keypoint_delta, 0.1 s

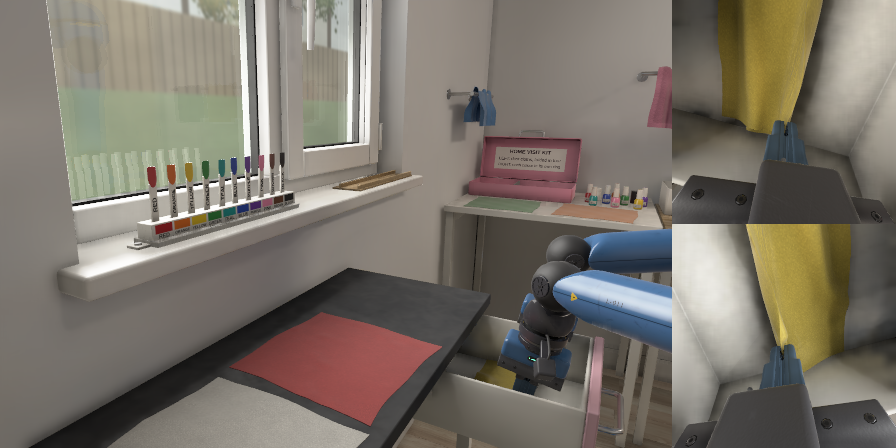R 388 466 833, -15 98 9, -85 -18 49, 3. L 296 466 676, -16 98 9, 85 18 -49, 2. Base. Camera 1163, 0 23 97, 100 0 0

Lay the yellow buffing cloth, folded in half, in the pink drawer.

R509512494496500502504501498 L509511495496500502504501498 B500500500
